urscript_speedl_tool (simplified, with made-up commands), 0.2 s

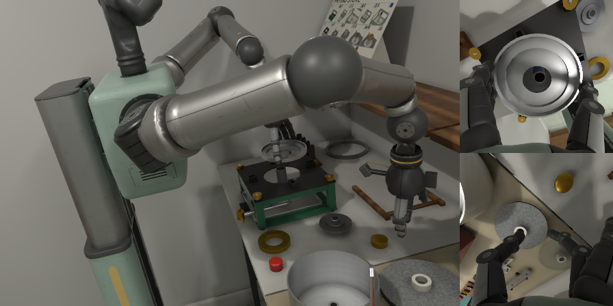R 303 519 690, -1 100 0, 57 1 82, 38, tips 0 -29 145, 23 102 129, 0 27 146, -23 100 131. L 91 456 1066, 15 99 -2, -30 2 -95, 126, tips 0 80 142, 23 -73 146, 0 -77 145, -23 -73 146. Base. Camera 1448, -7 38 92, 99 17 0

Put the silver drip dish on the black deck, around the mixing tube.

right: speedl(in_tool([0.000, 0.000, 0.000, 0.00, 0.00, 0.00]), a=5)
right: rq_move(178)
right: set_thumb([0.000, 0.000, 0.000])
right: set_index([0.000, 0.000, 0.000])
right: set_middle([0.000, 0.000, 0.000])
right: set_ring([0.000, 0.000, 0.000])
left: speedl(in_tool([-0.059, 0.031, 0.057, -0.03, 0.00, 0.14]), a=5)
left: rq_move(4)
left: set_thumb([0.000, 0.000, 0.000])
left: set_index([0.000, 0.000, 0.000])
left: set_middle([0.000, 0.000, 0.000])
left: set_ring([0.000, 0.000, 0.000])
set_base([0.000, 0.000, 0.00])
